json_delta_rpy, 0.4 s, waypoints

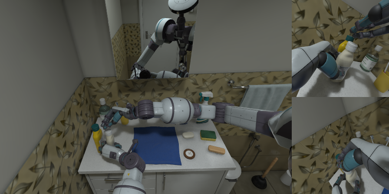R 773 48 233, 22 79 -57, 96 -27 1, 0, tips 21 50 153, 30 65 155, 6 63 154. L 762 48 84, 74 -42 -53, -60 -77 -22, 33, tips 20 -31 153, 30 -87 155, 6 -83 154. Camera 170 313 831, 59 -58 -56, -71 -70 -3

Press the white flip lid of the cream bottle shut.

{"right": {"position": {"x": 0.2, "y": 0.6, "z": 0.5}, "rotation": {"roll": 0.7, "pitch": -0.2, "yaw": 0.3}, "thumb": {"thumb_x": 0.4, "thumb_y": 2.4, "thumb_z": -0.7}, "index": {"index_x": -0.6, "index_y": -2.3, "index_z": -1.0}, "middle": {"middle_x": 0.5, "middle_y": 0.8, "middle_z": -0.4}}, "left": {"position": {"x": -0.2, "y": 0.2, "z": -1.6}, "rotation": {"roll": 0.0, "pitch": -0.3, "yaw": 0.0}, "grip": 0.16, "thumb": {"thumb_x": 4.1, "thumb_y": -18.1, "thumb_z": -4.1}, "index": {"index_x": -0.2, "index_y": 14.0, "index_z": -3.4}, "middle": {"middle_x": 0.2, "middle_y": 2.9, "middle_z": -0.8}}}
